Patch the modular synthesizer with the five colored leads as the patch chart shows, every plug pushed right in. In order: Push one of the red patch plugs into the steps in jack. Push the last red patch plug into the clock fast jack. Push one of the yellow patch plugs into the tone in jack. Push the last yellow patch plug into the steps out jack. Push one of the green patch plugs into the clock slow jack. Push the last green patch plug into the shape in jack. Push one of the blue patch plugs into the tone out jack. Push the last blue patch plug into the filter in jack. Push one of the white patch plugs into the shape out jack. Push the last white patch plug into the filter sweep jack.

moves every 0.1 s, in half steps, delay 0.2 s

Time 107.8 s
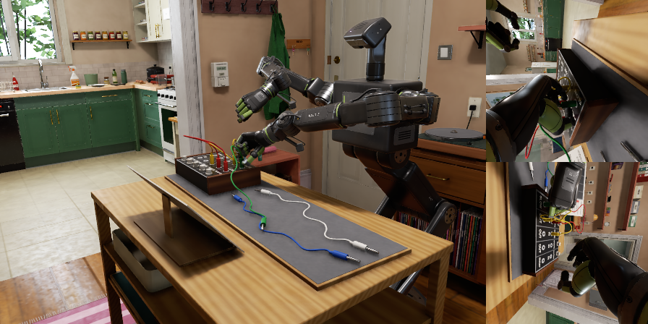C515 R493558622431569523465496406013t518527606i517567608m506544574r490540567l479539559e527514709 L494587574432571479536507407010t517471607i518435607m506457568r490460564l478461556e589535512

L531458510502498500500i500501500m500499506r500500502
L545444514504494500500m500500502r500500499l500500502
L563438509508484499500
L574440500512476499500
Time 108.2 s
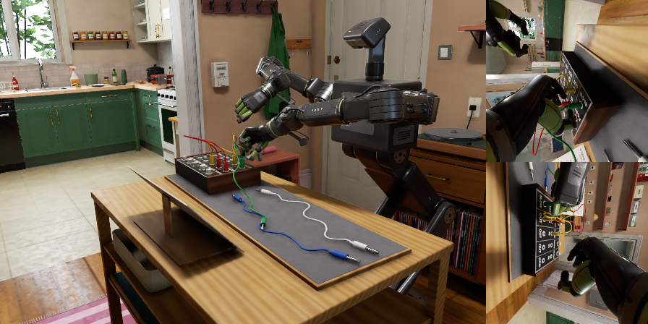C515 R492558622431569523465497406013t518527606i517567608m506544574r490540567l479539559e527514709 L498581575433571479538508408013t517473606i517433607m506456576r490460568l479461558e591533511

L576450472516472499500
L572464442516470499500
L568476424518468499500e579502460
L566478421518466499500
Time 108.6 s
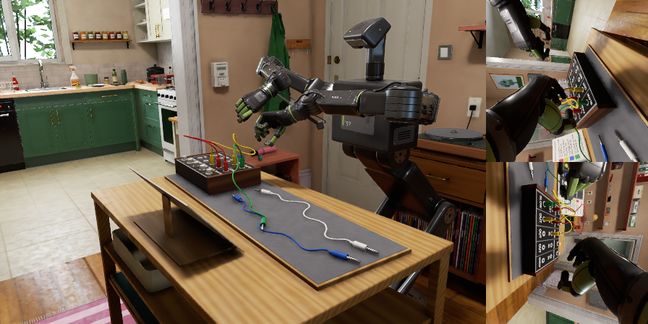C515 R493558622431569523465496406013t518527606i517567608m506544574r490540567l479539559e527514709 L515569570438574473556517419013t517473606i517433608m506457575r490460566l478461559e604532502

L564480419518466499500
L562480419518468497500
L562482419516468497500
L560482417516466499500
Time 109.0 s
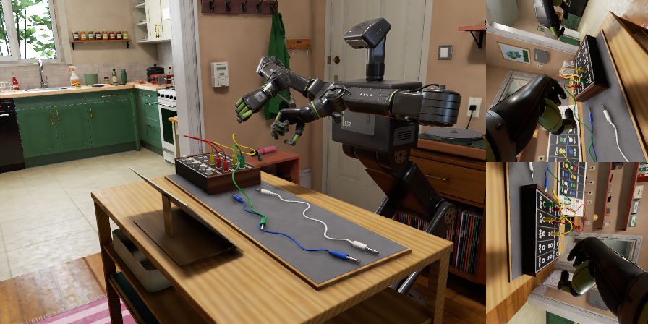C515 R493558622431569523465496406013t518527606i517567608m506544574r490540567l479539559e527515709 L527565554445578470572525435013t517473606i517433608m506457575r490460566l478461559e618533496

L560484417518466499500e594504491
L560484417518468499500
L559482415516468499500
L557484415516468497500
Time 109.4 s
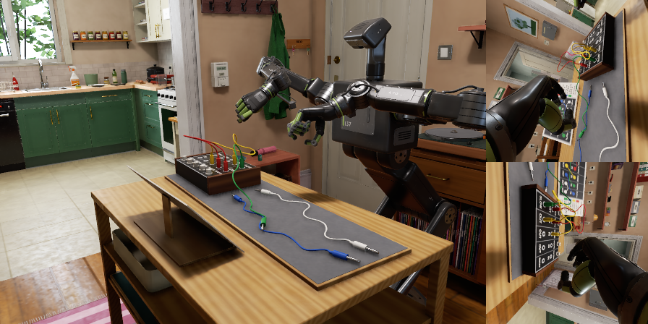C515 R493558622431569523465496406013t518527606i517567608m506544574r490540567l479539559e527514709 L540562536454583468586531459013t517473606i517433608m506457575r490460566l478461559e639535492

L557484415518468497500
L556484417516468499500
L545488432514472499500
L530492451510480499500
